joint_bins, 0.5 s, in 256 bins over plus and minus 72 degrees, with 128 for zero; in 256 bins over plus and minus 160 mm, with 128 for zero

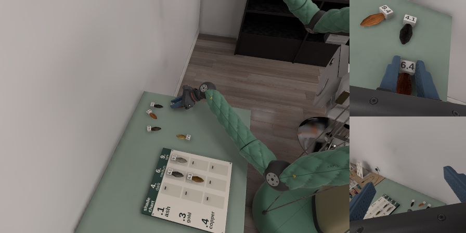R joints 24 53 6 113 -76 54 -21, 751 -421 578, 62 78 -9, 76 -63 -14, 110. L joints 30 0 -48 76 -27 -67 -115, 898 -111 19, 81 16 -56, 19 -98 0, 25. Torso joints 820. Base. Camera 647 667 916, 19 -60 -78, -96 -29 -1

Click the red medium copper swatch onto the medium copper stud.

128 128 128 128 128 128 128 255 127 132 129 140 132 121 122 1 128 128 128 128
